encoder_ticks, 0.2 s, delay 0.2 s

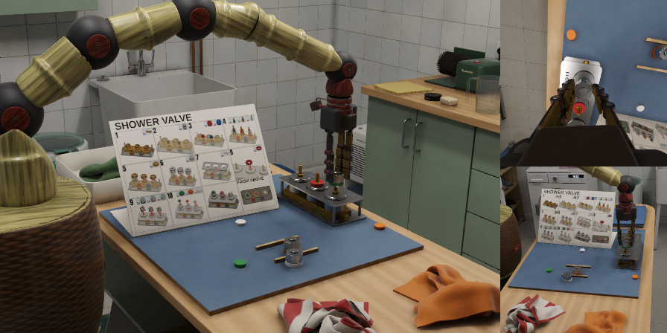R joints 2 52 15 48 0 64 70, 829 -27 141, 0 -1 -100, -95 -31 0, 38. Torso joints 329. Base. Camera -146 -1507 755, 42 85 -32, 90 -44 1
2069,2641,2223,2594,2044,2775,2848,38,329,0,0,2048

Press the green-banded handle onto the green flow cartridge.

2069,2645,2227,2595,2045,2766,2847,28,329,0,0,2048
